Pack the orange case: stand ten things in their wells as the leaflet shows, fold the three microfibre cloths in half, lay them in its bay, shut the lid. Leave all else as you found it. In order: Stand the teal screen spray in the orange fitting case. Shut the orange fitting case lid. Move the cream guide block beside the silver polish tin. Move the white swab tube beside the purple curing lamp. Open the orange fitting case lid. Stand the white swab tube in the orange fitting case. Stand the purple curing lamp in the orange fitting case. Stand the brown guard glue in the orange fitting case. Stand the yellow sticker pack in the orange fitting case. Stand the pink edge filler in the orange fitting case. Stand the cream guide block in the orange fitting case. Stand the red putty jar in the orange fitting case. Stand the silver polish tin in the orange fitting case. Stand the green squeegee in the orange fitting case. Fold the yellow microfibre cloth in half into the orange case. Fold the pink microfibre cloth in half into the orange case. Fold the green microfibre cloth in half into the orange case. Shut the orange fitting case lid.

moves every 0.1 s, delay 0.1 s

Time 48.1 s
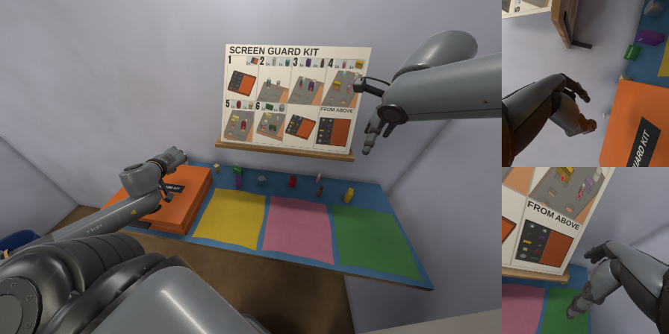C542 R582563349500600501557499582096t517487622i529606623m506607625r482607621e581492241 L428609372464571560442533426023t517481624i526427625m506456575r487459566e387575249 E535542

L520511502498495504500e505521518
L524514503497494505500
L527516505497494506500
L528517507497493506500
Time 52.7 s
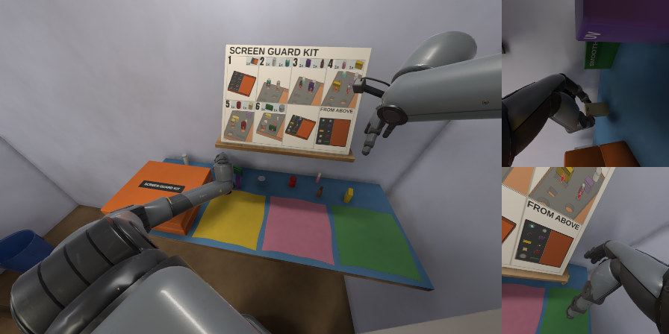C543 R582563349500600501557499582096t517487622i529606623m506607625r482607621e581492241 L455647413435564540457513410010t516473624i525436626m506456575r487459566e419603305 E535542

Lt501492498i499508497r500500497
Lm500500497
Lm500500497r500500497
Lm500500497r500500497
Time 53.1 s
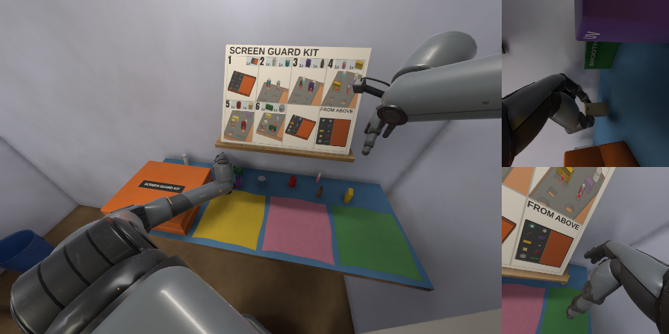C543 R582563349500600501557499582096t517487622i529606623m506607625r482607621e581492240 L455647413435564540457513410009t516472623i525437625m506456572r487459564e419603305 E535542

Lm500500497
Lm500500497r500500497
L501499499
L505496497m500500497r500499497
L509493494
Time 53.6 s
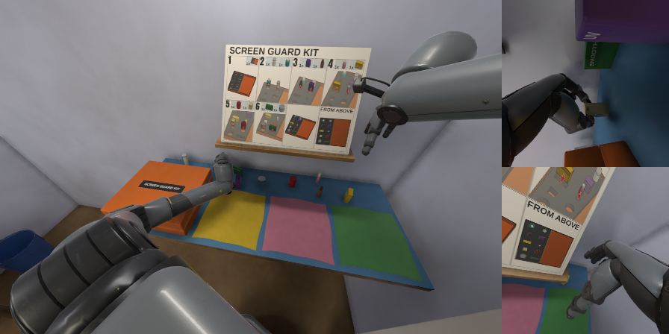C543 R582563349500600501557499582096t517487622i529606623m506607625r482607621e581492240 L455647413435564540457513410009t516472623i525437625m506456568r487459560e419603305 E535542

L513490490m500500497r500499498
L517488486e500500501
L519486482
L518485478m500499499r500499499
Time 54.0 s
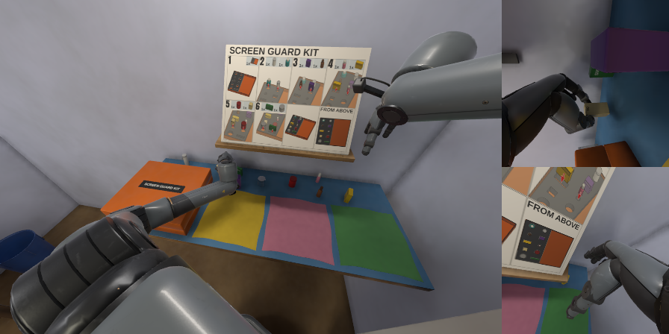C543 R582563349500600501557499582096t517487622i529606623m506607625r482607621e581492240 L461643409435564540457513410009t516472623i525437625m506456565r487458557e419603305 E535542

L513488475500501500500
L507491472500504500500
L501493467500506501500
L498494464500508501500
